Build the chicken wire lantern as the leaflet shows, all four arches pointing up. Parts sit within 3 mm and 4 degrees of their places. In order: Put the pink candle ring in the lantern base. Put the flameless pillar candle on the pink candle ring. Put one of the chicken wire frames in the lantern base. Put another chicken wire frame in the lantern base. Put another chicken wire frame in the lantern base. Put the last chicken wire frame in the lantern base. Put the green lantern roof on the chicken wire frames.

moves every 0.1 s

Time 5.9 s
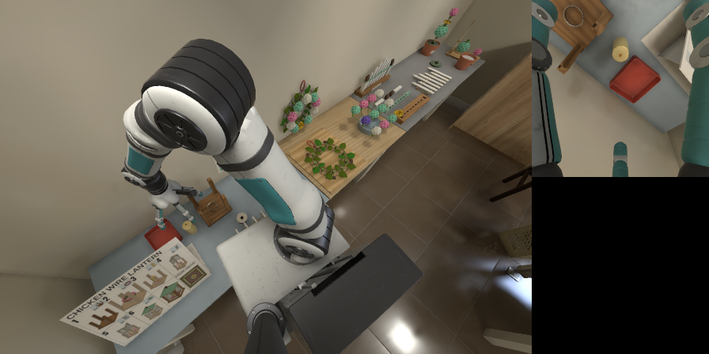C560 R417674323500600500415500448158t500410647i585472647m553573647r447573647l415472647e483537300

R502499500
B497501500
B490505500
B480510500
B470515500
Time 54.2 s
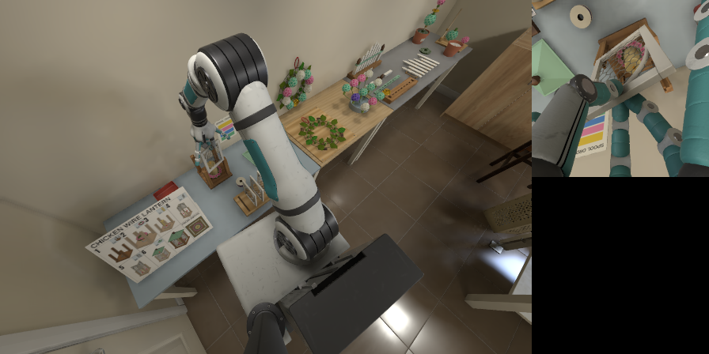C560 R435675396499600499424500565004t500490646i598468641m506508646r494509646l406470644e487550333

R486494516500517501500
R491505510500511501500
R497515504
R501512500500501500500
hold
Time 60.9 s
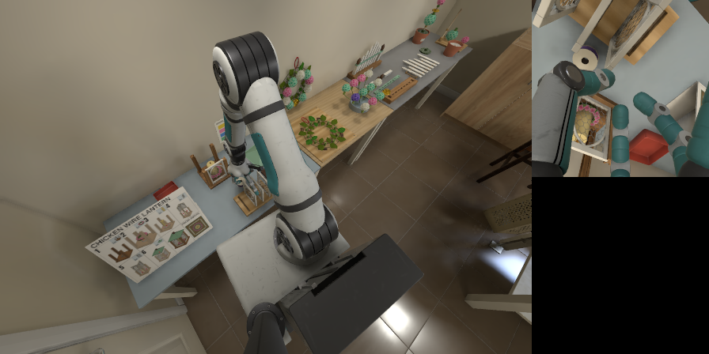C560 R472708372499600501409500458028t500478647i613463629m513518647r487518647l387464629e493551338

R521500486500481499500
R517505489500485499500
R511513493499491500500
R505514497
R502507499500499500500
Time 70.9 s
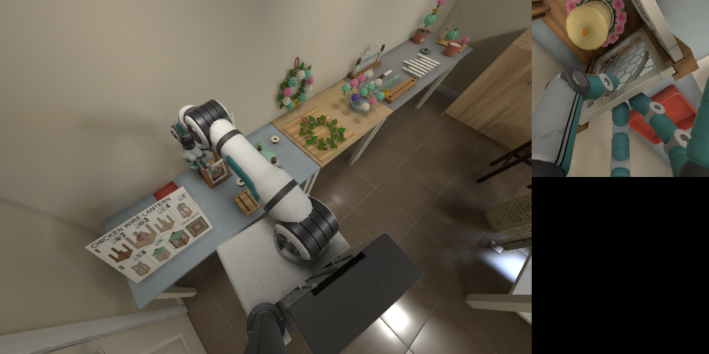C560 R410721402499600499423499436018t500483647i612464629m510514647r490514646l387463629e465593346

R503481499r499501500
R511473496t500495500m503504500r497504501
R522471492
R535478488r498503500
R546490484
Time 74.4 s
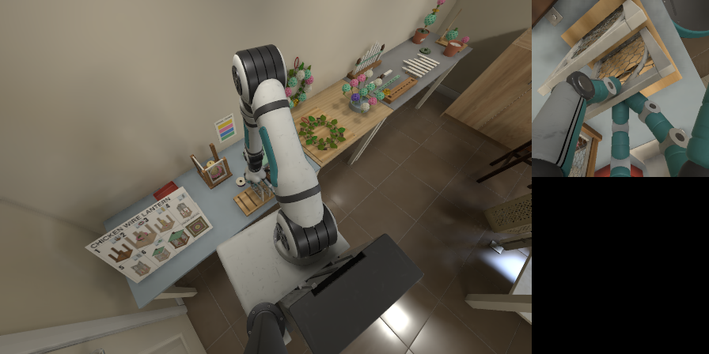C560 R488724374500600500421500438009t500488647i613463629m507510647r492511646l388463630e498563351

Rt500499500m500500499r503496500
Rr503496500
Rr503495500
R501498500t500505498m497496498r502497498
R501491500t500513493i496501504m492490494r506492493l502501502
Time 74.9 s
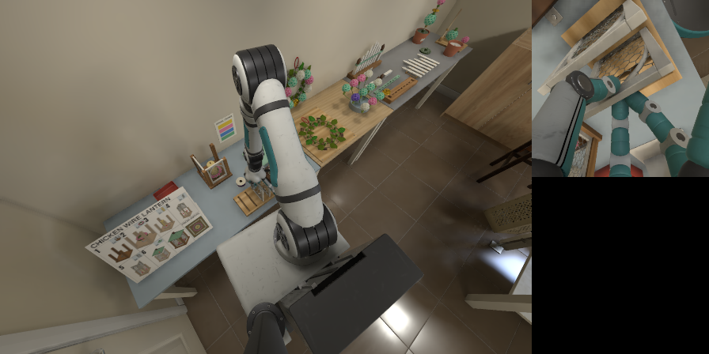C560 R488724374500600500421500438008t500487647i613463629m508509647r494508648l388463630e498562351

R501483499t500520488i494502505m488485490r510487488l505502504
R501479499t500521486i494502505m488484487r512484486l508503507
R501480499i494502505
R501487500i494502505m489485488r511485488l506502505
Ri494502505l506502505
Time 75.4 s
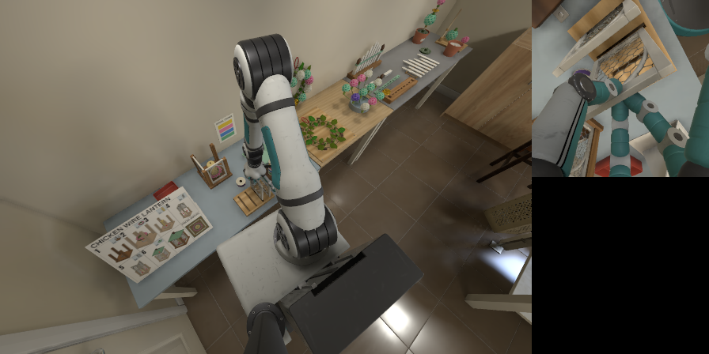C560 R488715374500600500421500438004t500489646i606466635m506508646r494508646l395466636e500555346

Ri494502504l506502504
Ri494502504
Ri494502504
Ri493502504l504501502
R501495499r512486488l505501503
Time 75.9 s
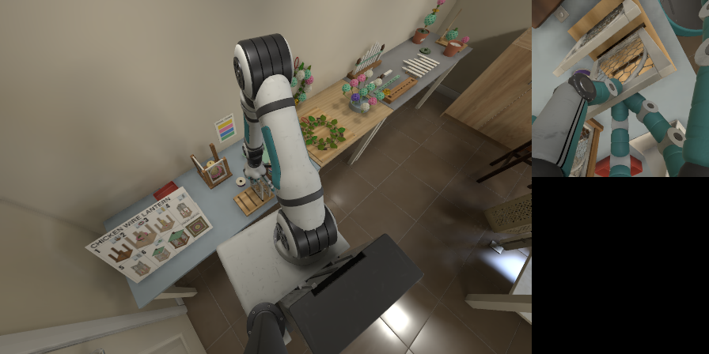C560 R488715374500600500421500438004t500489646i597469642m506508646r494508646l402468641e500555346

R501486499
R499474501i497501502l504501502
R497462505
R493456511
R487456519i499500500m488485488l502501501
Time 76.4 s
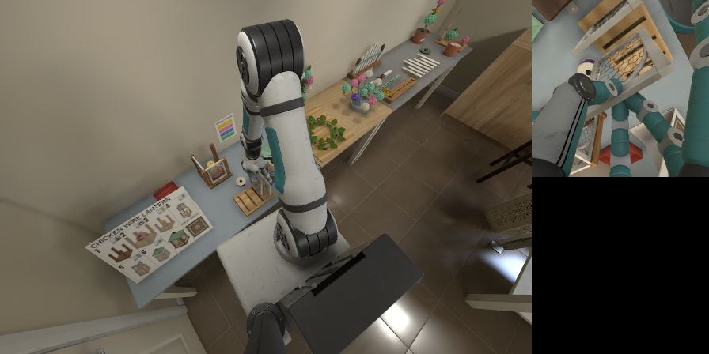C560 R486700376500600500421500438004t500489646i592470645m506508646r494508646l408470644e503545336

R480462528
R475471535500499499500
R471478538i499501500l502501501
R469483539499499500500
R467484538499499500500
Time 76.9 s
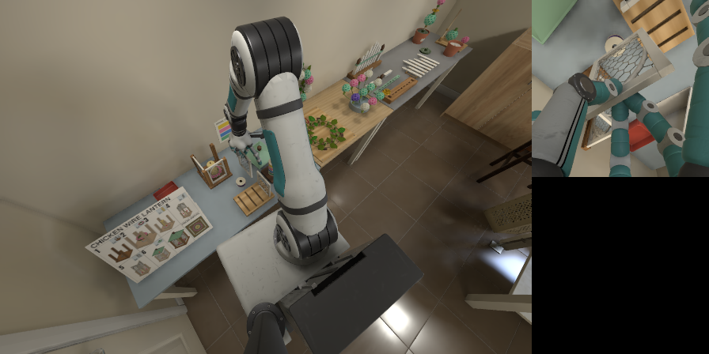C560 R472685395501600499422500437004t500489646i590471645m506508646r494508646l410471645e501545335

R465485535500499500500
R462485532
R460485529500499500500
R458484527
R456484525500499500500t499519487i499500500m488484487r511486489l501500500
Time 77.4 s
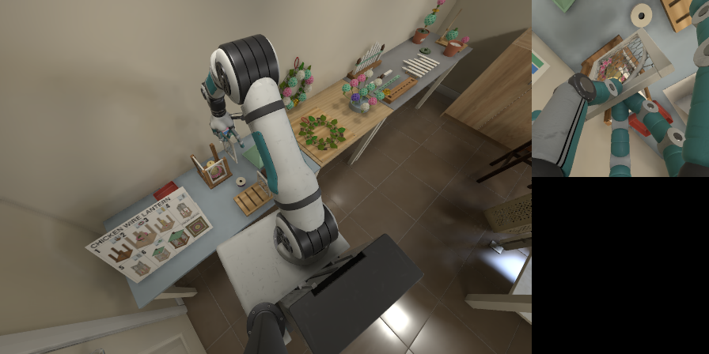C560 R451678412502600499423500436004t500489646i590471645m506508646r494508646l410471645e492555341

R457487523
R459492521500499500500
R469500516
R485511508
R497513502
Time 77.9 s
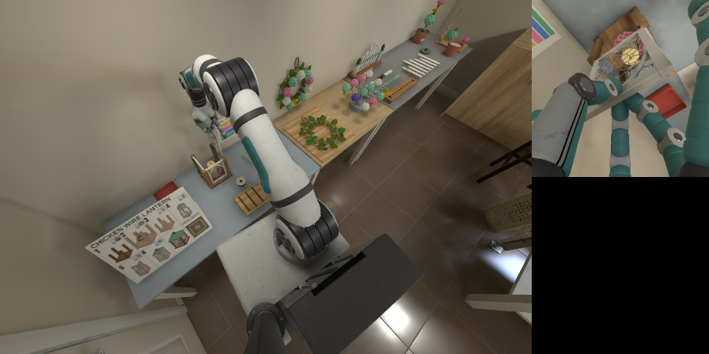C560 R433676421503600498424501435004t500489646i589471645m506508646r494508646l411471645e483568347

hold
hold
hold
hold
R501503500
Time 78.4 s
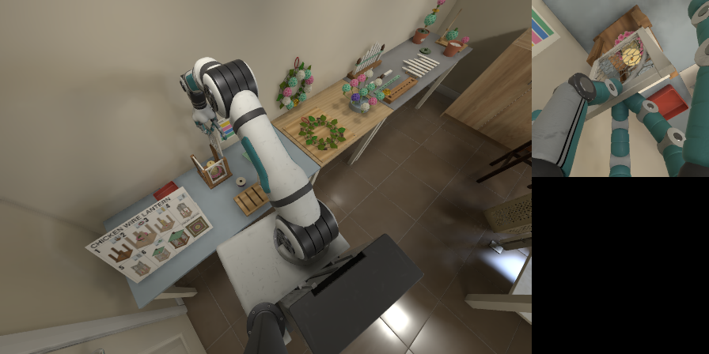C560 R433678422502600498424501435004t500489646i589471645m506508646r494508646l411471645e482568347

R501508500
R501510500
R502512500
R502518500t499519487m487484486r512487489
R502527499
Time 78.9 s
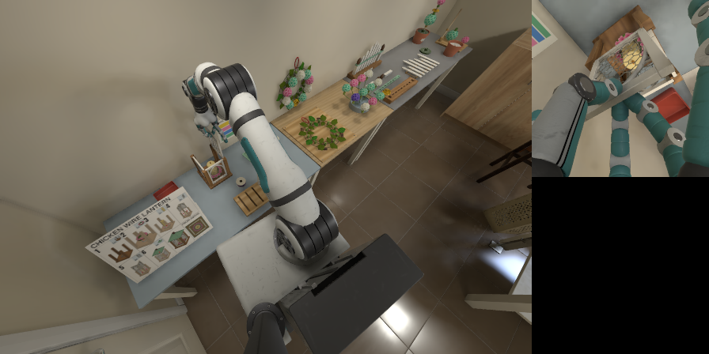C560 R433685422502600498424501435004t500489646i589471645m506508646r494508646l411471645e481572349

R501538499
R501545500
R501549500
R502548500t499519488
R502542499t499519488
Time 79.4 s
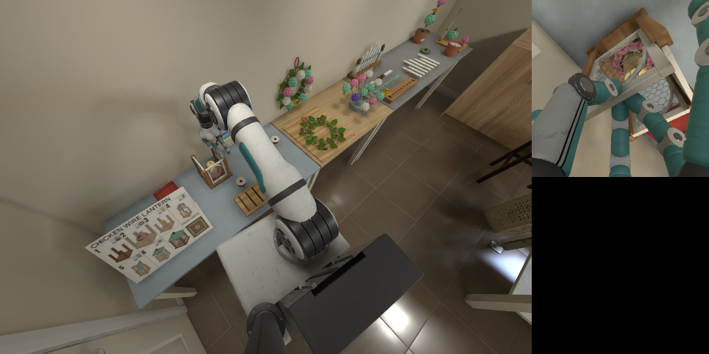C560 R433709422502600498424501435004t500490646i589471645m506508646r494508646l411471645e478587354

R501534499t499519487
R501525499t499519487m487483486
R501517499t499519487
R501508499t499519487
Rt499519487
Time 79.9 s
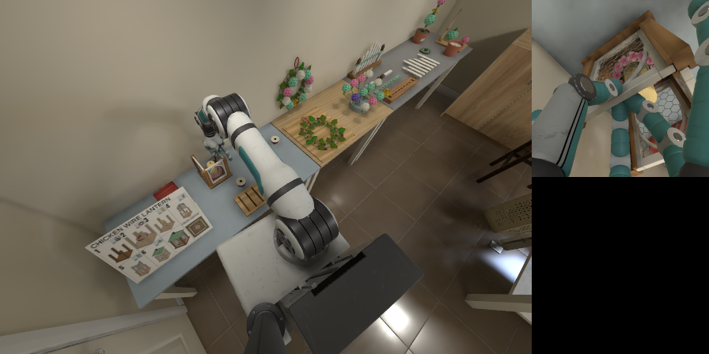C560 R433722422502600498424501435004t500490646i589471645m506508646r494508646l411471645e476595356

Rt498519487
Rt498519487
Rt499514491m490487489r509490492
R501500499t500505497m496495497r503497498
R501499499t500499500m500501500r500501500
Rm500501500r500501500
Rm500501500r500501500
Rt500500499m500501499r500501499
Rt500497499i503499499m502502499r498503499l497499499
Rt500495499m502503499r498503499
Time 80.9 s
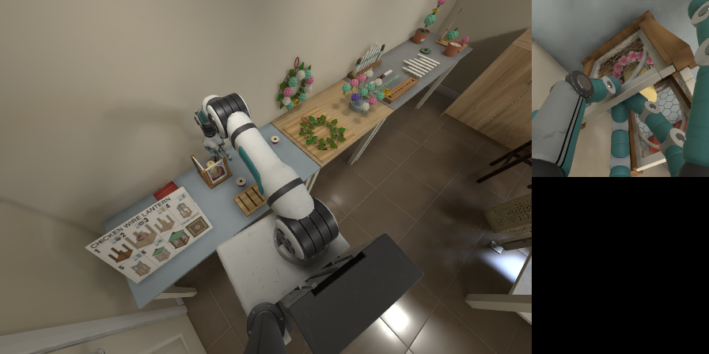C560 R433722422502600498424501435010t500487646i589471645m507510646r492510646l411471645e476595356

Rm502503500r498503500
Rt500498501i510497495l491497494
Rt500500501i513496492m501502501r499502501l487496492
Ri513496492l483495489
Ri512496491l486496490
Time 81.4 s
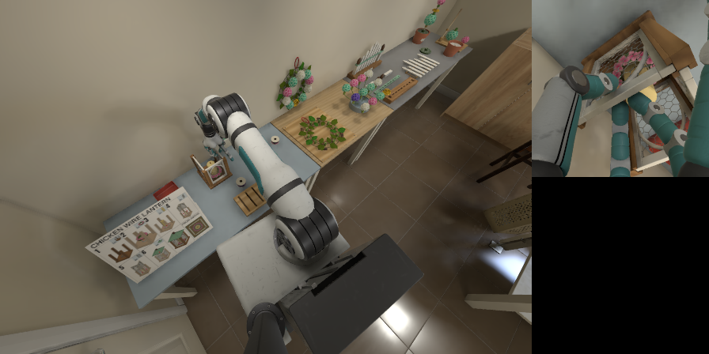C560 R433722422502600498424501435017t500483646i602467638m509513646r490513647l397467637e476595356

Ri510496492l491497493
hold
R501497500t500498500m502502500r499502500l497499497
R502490500i502500498
R503481499i501500499
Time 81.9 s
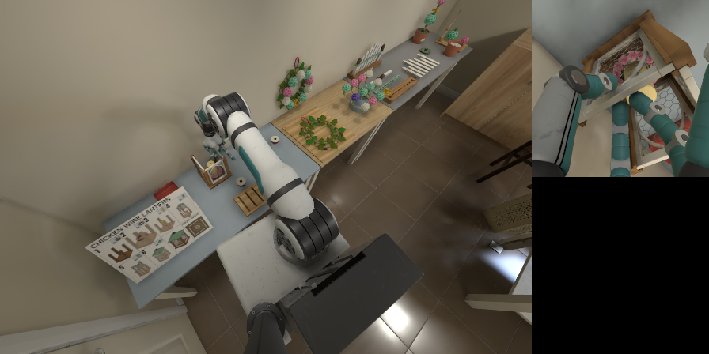C560 R433720422502600498424501435020t500482646i612463630m510514646r490515647l389464631e477594356

R512473493t500496500m502503500r497503500l497499497
R523471486i502499498m502503500r498503500l497499497
R535480479
R544491473500501501500
R548497471i501500499
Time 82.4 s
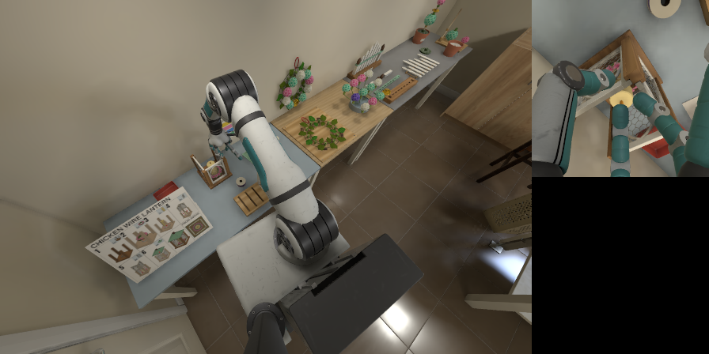C560 R446710414501600499423500436028t500478646i613463629m513518646r487518647l388464630e483575352

R547498471
R547498471500501500500
R547498471
R547498471500501500500i502499498
R547498471500501500500
